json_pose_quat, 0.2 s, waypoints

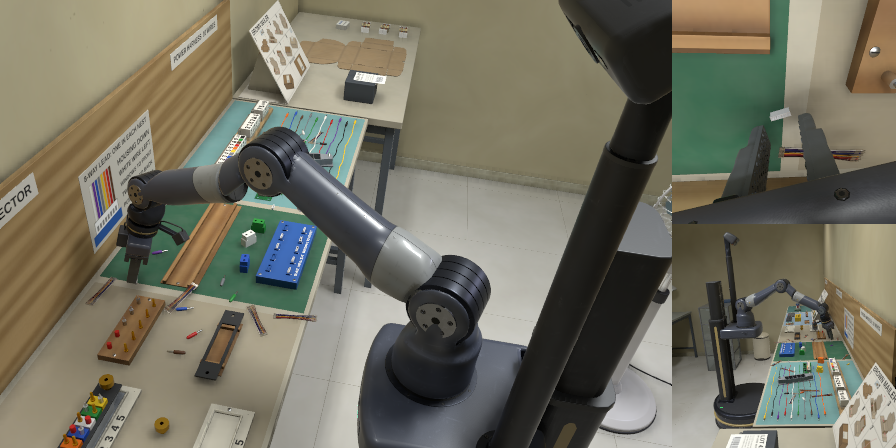R 713 -188 29, 25 8 -97, -31 95 0, 27. Base. Camera 175 737 922, 9 -80 -59, -98 -16 8
{"arm": {"position": [0.713, -0.188, 0.029], "rotation": [0.130, -0.156, 0.979, 0.020], "gripper": 0.027}, "base": [0.000, 0.000, 0.000]}

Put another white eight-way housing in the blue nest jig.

{"arm": {"position": [0.714, -0.188, 0.015], "rotation": [0.131, -0.156, 0.979, 0.019]}}
